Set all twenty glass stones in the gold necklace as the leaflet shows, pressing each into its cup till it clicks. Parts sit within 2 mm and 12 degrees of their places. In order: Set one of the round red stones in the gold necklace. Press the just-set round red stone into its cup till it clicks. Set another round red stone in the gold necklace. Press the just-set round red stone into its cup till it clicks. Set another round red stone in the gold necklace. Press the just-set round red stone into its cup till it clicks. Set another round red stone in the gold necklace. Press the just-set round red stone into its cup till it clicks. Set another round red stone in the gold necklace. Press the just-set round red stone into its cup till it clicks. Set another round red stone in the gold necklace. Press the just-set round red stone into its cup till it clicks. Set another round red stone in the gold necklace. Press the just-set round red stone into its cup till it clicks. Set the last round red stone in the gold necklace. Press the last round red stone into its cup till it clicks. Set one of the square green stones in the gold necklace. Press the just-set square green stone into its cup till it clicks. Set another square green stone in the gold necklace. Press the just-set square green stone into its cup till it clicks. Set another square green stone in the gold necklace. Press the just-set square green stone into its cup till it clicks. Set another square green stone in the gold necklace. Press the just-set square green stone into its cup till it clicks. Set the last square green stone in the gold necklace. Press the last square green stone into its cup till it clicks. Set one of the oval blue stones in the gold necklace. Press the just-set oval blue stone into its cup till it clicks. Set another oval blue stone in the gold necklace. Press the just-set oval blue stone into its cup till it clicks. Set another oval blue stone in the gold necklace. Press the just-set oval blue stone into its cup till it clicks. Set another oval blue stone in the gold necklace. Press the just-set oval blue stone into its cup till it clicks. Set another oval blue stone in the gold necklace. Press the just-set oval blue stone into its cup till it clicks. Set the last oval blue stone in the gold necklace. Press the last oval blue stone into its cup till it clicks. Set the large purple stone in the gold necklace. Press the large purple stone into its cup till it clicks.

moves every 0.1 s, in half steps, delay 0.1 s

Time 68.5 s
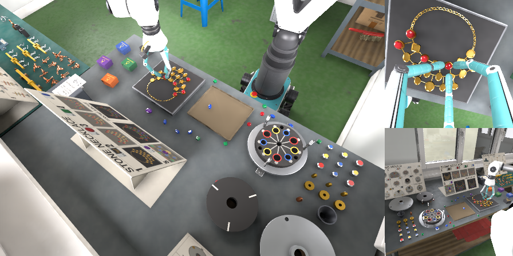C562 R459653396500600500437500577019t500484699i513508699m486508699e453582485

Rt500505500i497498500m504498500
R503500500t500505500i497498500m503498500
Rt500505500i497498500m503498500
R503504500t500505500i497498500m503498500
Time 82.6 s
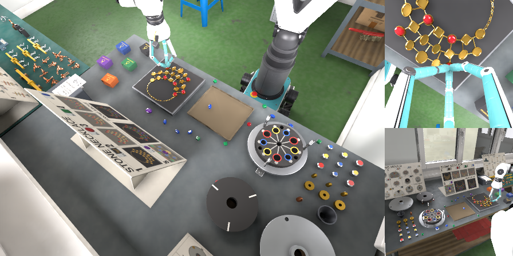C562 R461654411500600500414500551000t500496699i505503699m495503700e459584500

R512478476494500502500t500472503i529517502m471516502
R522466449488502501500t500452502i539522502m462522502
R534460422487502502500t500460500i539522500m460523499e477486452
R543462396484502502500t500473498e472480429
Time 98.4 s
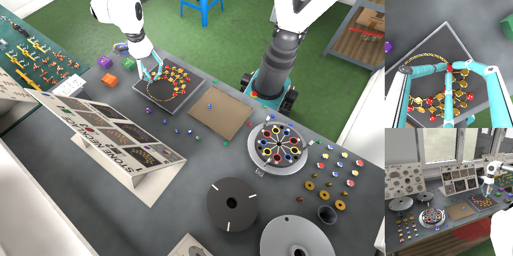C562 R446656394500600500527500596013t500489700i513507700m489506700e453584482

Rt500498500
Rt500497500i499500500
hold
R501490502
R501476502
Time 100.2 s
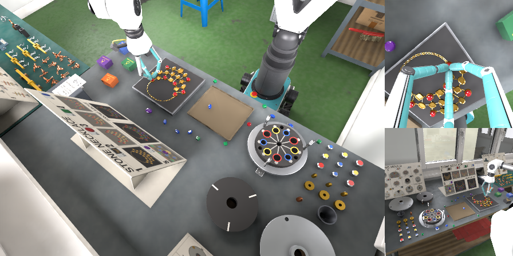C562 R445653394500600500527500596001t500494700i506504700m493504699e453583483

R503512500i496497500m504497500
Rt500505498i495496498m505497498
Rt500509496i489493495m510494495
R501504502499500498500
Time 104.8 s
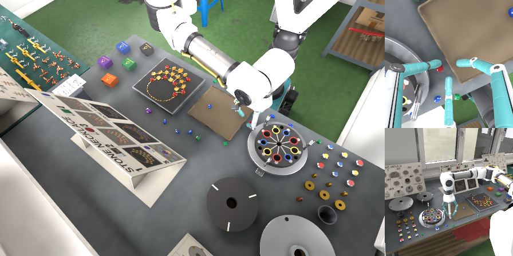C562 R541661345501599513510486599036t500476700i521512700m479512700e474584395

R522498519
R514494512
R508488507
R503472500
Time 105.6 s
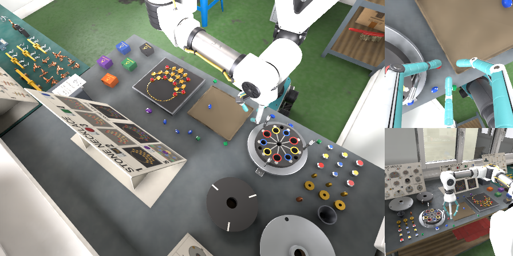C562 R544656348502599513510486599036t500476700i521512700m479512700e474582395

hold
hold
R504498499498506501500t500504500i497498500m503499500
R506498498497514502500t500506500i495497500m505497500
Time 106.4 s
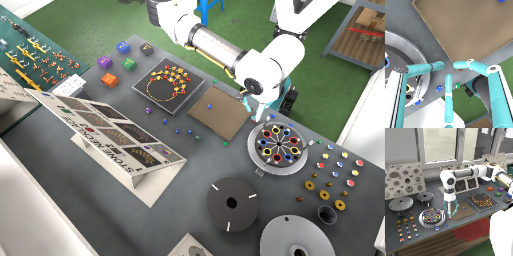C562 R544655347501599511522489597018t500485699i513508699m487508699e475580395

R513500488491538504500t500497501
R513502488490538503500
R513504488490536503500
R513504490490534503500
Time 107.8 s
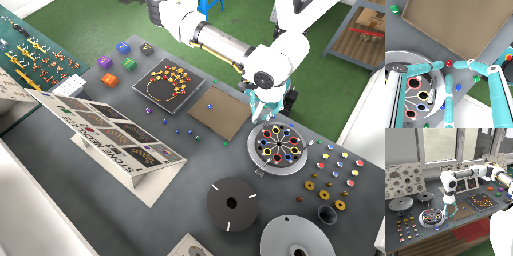C562 R547657343500600500558500582024t500482699i515509700m484509700e475579394

R501528502
R503518500
hold
hold
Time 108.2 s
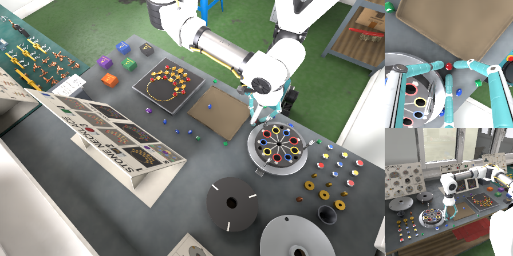C562 R547661343500600500558500582024t500482699i515509700m484509700e475582394

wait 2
Rm499500500
Rt500505500i496497500m504497500
hold
Rt500505500i495497500
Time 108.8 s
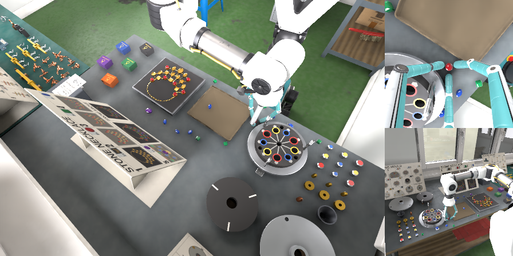C562 R547662343500600500558500582020t500485699i515509700m486508700e475582394

Rt500505500i495497500m504498500
Rt500505500i495497500m504498500
Rt500499500i499499499m504498500
Rm504497500
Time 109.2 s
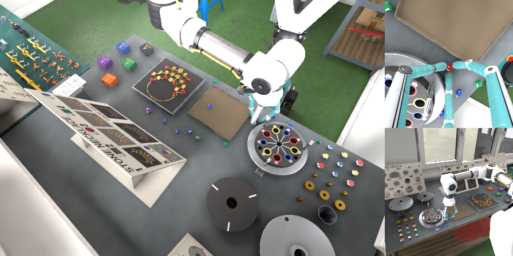C562 R547662343500600500558500582012t500489700i513508701m491505700e475582394

R503500500499502498500t500505498i493496497m504498498
Rt500509498i490494497m507496497
Ri490495497
R501498502500500500500t500506498
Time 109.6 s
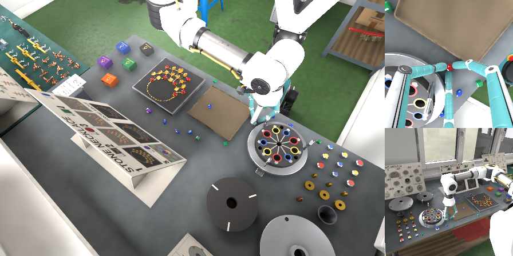C562 R547662343500600500558500581010t500489699i513507700m492505699e475582394

R503498500m507496497
hold
hold
hold
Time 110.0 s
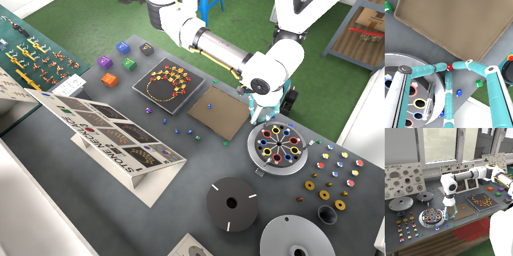C562 R547662343500600500558500581010t500489699i513508700m492505699e475582394

hold
R504494499m505498498
R506492498t500505499i492495498
R506486498t500504499m505499499
R504484499i493495498
R503486500
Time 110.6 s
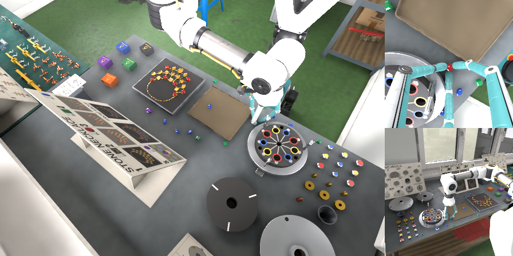C562 R548661343500600500558500581011t500489699i513508700m492505699e475582394

Rm505498498
hold
hold
R494484505
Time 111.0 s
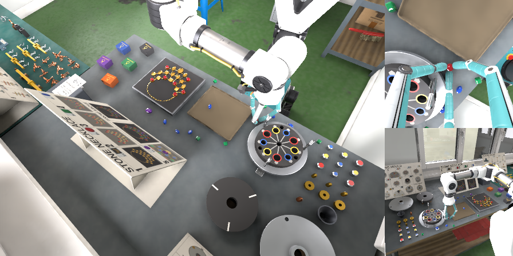C562 R548660343500600500558500581011t500489699i513508700m492505700e475581394

R482470513i493496497m504499499
R456456528
R432454543
R407456559
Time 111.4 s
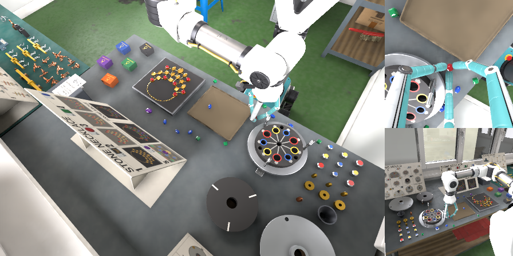C562 R545656344500600500558500581011t500489699i513508700m492506700e473579396

R391464568
R383470574e428488628
R379476575
R377480576
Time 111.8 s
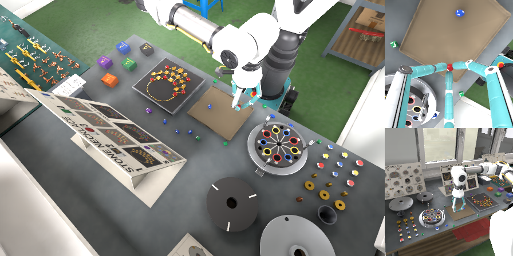C562 R529650354500600500558500581011t500489699i513508700m492506700e462577413

R377484576
R377486576
R377488576
R378490578
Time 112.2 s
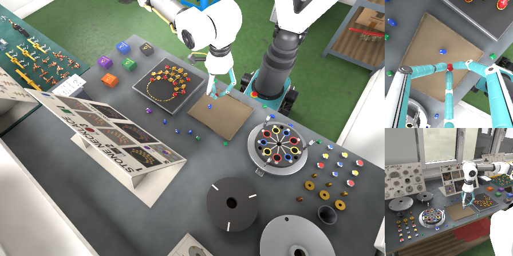C562 R509648365501600500558500581011t500489699i513508700m492506700e453577435

R377492579e487504640
R377494576
R377496576
R377498576
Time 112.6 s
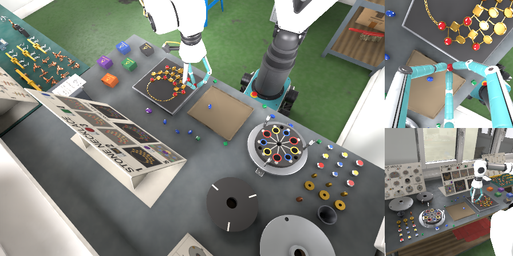C562 R489647377501600500558500581011t500489699i513508700m492506700e450578457

R376502577
R377504579
R377506576
R385508573
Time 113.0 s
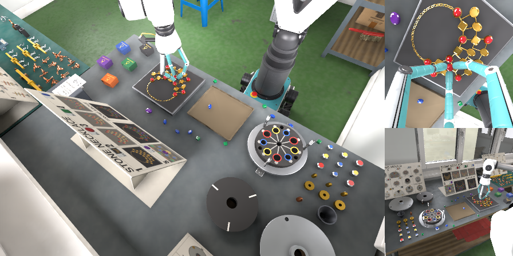C562 R470647389501600500558500581011t500489699i513508700m492506700e451580476

R393512567
R413518554
R435520540
R463516525
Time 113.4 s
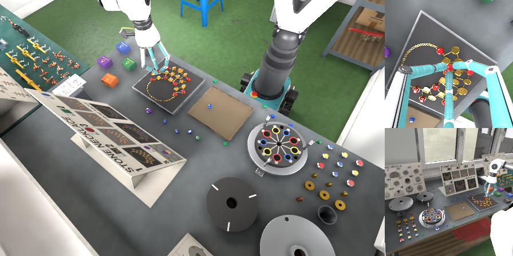C562 R452649399501600500558500581011t500489699i513508700m492506700e454582488

hold
hold
hold
hold
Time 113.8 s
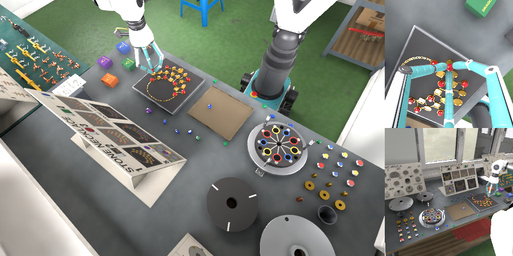C562 R447652402500600500558500581011t500489699i513508700m492506700e455583491

R503508500
R502518499
R502524499
R502520499
R503512500
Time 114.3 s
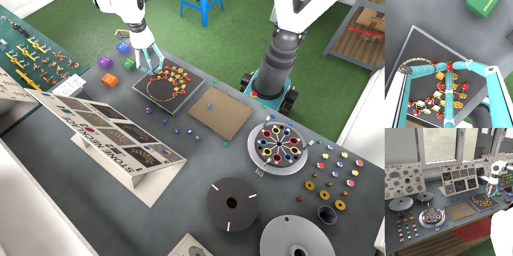C562 R447654402500600500558500581011t500489699i513508700m492506700e455583491

hold
hold
hold
R503498500t500502499i494497498
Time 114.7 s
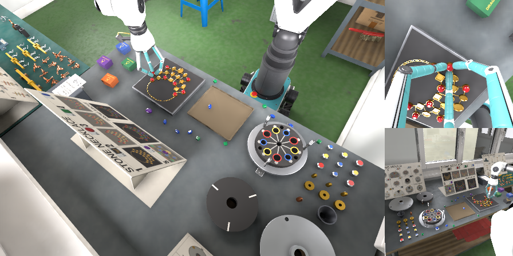C562 R447656402500600500558500581011t500489699i513508700m492506700e455584491

Rt500501500i498499500m501500500
Rt500499500i501500500m499500500
Rt500499500i501501500m499501500
Rt500498500i502501500m498501500
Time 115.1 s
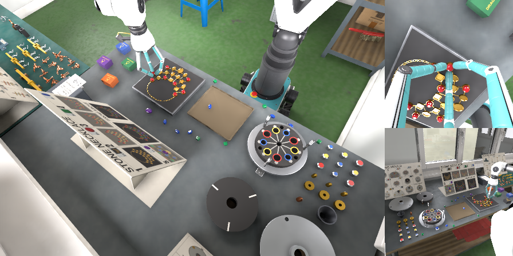C562 R447656402500600500558500581012t500489700i513509700m491506700e455584491

Rt500498500m498501500
Rt500498500m498501500
Ri499499500m498501500
R503494500t500499500i498498500
R503486500
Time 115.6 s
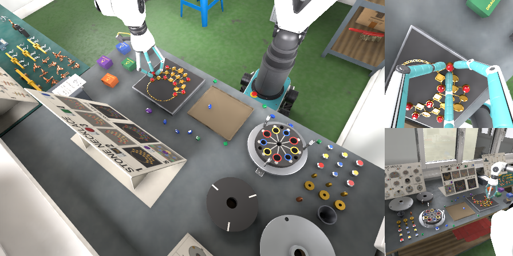C562 R447656402500600500558500581017t500486700i514509700m489507700e455584491

R503478500
R500476503
R498480504i499500499
hold
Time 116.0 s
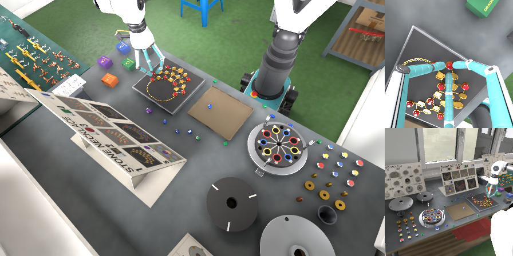C562 R447654402500600500558500581017t500485700i513508700m488508700e455583491

R500492503
hold
R501496502
Ri500499500
hold
Rt500503500i498498500m503498500
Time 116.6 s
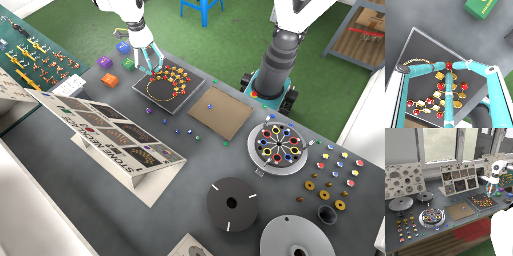C562 R446653403500600500558500581017t500485700i513507699m488508700e455583491

R503498500t500505500i496498500m505497500
Rt500505500i496498500m505497500
R503500500t500505500i496498500m505497500
R503502500t500505500i496498500m505497500
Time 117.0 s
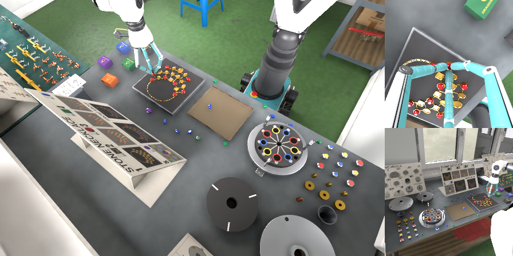C562 R446653403500600500558500581006t500491700i509505699m493505700e455583491

R503508500t500505500i496498500m505497500
R503512500t500505500i496498500
R503510500t500502499i499499499m503498498
Rt500508497i491495496m511493495
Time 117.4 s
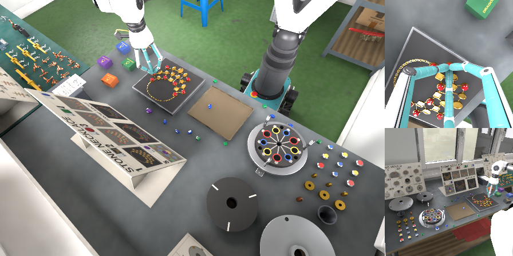C562 R446654403500600500558500581000t500495700i506504700m495503701e455583491

Rt500508496
hold
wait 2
R510490500501506502500t500504498i493496497m508495496
R522476499501510502500t500494500i502501499m498500499
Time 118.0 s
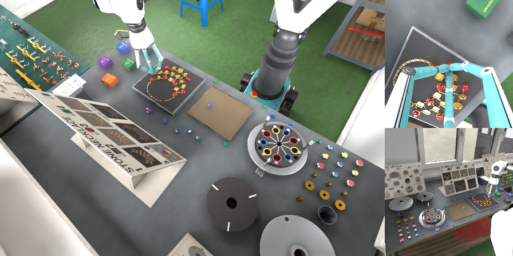C562 R446654403500600500558500581000t500496699i506504699m495503700e455584491

R551462492500516500500t500483501i512507500m486507500
R583454488498520501500t500481501i516509501m483510501
R612458484500524500500m486508501e493486480
R629468479500526500500
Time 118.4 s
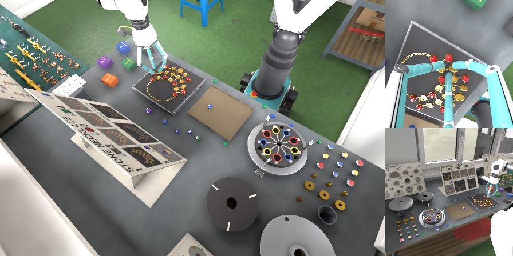C562 R452650402500600500564500577026t500480700i516509699m484509700e455583491

R638478477500528500500
R643486478502528499500
R644494480502526499500
R646502479500526497500
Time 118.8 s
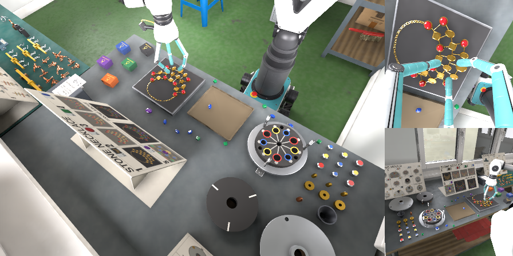C562 R472646398499600500574501567038t500475700i522512700m478513700e453581485

R644510480499526498500e486490421
R642520479499528498500
R632530479500528500500
R618540482502526499500
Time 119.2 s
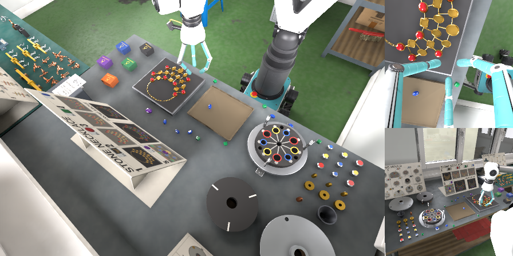C562 R494648395499600500583501556038t500475700i522512700m478513700e451579472

R590546488500524497500
R562544493499520498500
R533532498499514498500
hold
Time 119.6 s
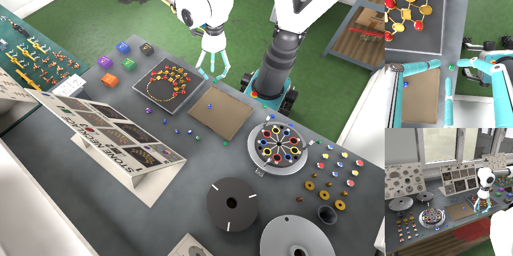C562 R510654393499600500590500544038t500475700i522512700m478513700e450580457

hold
hold
hold
R503510500t500504500i497499500m503498500
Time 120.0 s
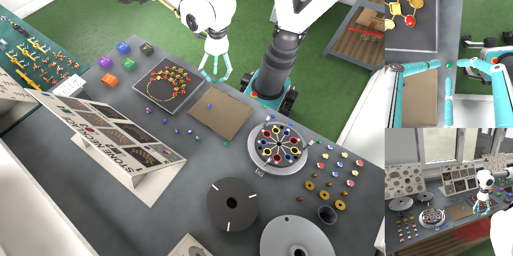C562 R512657393500600500591500541038t500475700i522512700m478513700e450581456

R502522503t500506500i495498500m505497500
R502530503t500506500i495498500m505497500
R502528503t500506500i495497500m505497500
R503518500t500506500i496497500m505497500
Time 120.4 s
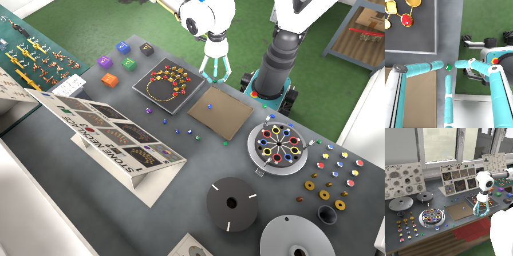C562 R512660393500600500591500541026t500481700i517510700m483510700e450583456

Rt500506500i495497500m505497500
Rt500506500i495497500m505497500
Rt500506500i495497500m505497500
Rt500506500i495497500m505497500
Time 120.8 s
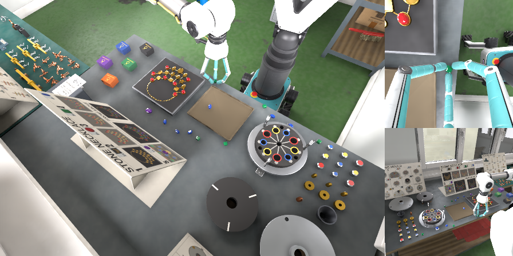C562 R512662393500600500591500541013t500489700i511507700m487507700e450584456

R501498502t500503499i496498499m504498499
Rt500505497i491495496m509495496
hold
Ri493497496m509495496
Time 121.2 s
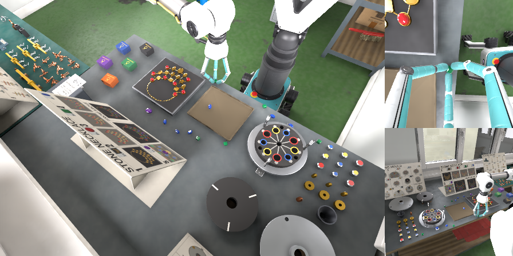C562 R512662393500600500591500541010t500492699i510505700m488507700e450584456

Rt500504499i493498497m508497497
hold
hold
R502490499t500503499i493498498
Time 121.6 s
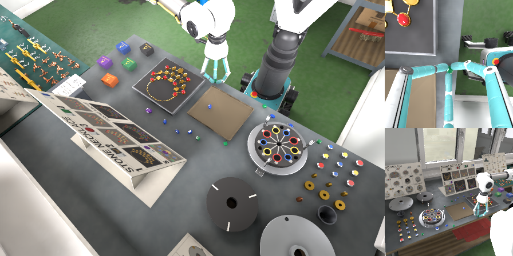C562 R512662393500600500591500541010t500492699i510506699m488507699e450584456

R502480499500498500500i494498498m507497498
R502466499500492500500t500502499e500482510
R496452501500484500500i494499498
R467444499500476500500i494499499m507498498
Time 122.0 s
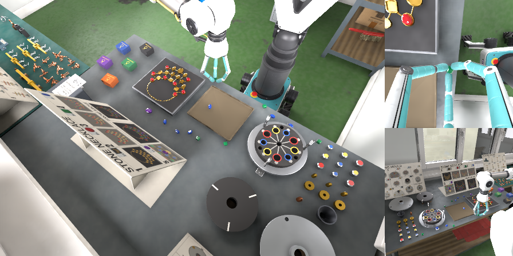C562 R512659393500600500590500543010t500492699i510506699m488507700e450583456

R432442496500470500500t500502500
R395454493500466500500i495499499
R371468491500464500500m506497498
R364484491500462500500
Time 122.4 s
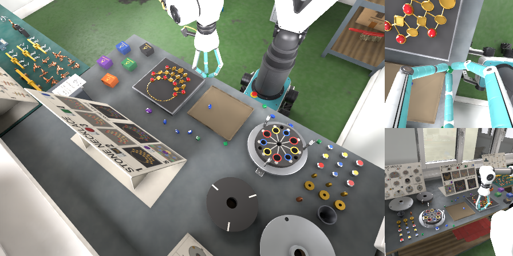C562 R501651392500600500582500557010t500492699i510506700m488507700e450580463

R368496493501462502500t500501499i494499498
R392506495500466503500m506498498
R420512497500472503500
R453510497500480503500
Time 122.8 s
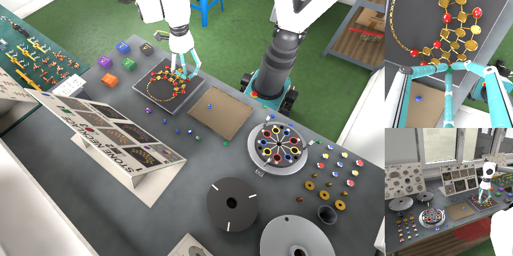C562 R481651391501600500570499572010t500491699i510506700m488507700e451581473

Rt500501500
hold
hold
hold
